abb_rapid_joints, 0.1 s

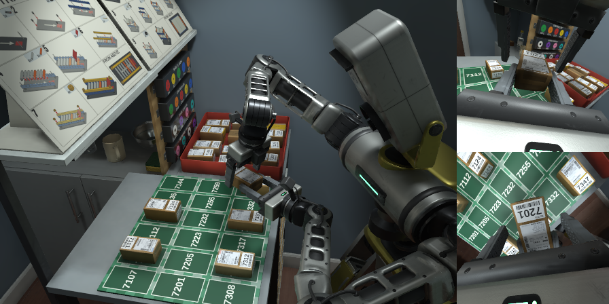R joints 126 50 -102 125 -73 101 132, 346 -214 189, 13 -22 -97, -87 -50 0, 95. L joints 82 11 -103 127 -20 -57 -82, 328 -185 173, 49 -87 0, -87 -49 0, 54. Torso joints 366. Base. Camera 546 568 783, -17 -82 -54, -97 23 -5
T_ROB_R: MoveAbsJ [126.3,50.0,-101.8,125.4,-72.7,100.6,132.1], vmax, fine, tool0;
T_ROB_R: g_MoveTo 95.4;
T_ROB_L: MoveAbsJ [81.5,10.6,-102.9,126.6,-19.6,-57.5,-82.2], vmax, fine, tool0;
T_ROB_L: g_MoveTo 54.1;
Set_torso [366.1];
Set_base [0.0,0.0,0.0];

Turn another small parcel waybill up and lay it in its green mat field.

T_ROB_R: MoveAbsJ [124.7,50.4,-102.7,126.8,-74.9,99.1,132.8], vmax, fine, tool0;
T_ROB_R: g_MoveTo 73.4;
T_ROB_L: MoveAbsJ [81.5,10.6,-102.9,126.6,-19.7,-57.5,-82.2], vmax, fine, tool0;
T_ROB_L: g_MoveTo 48.0;
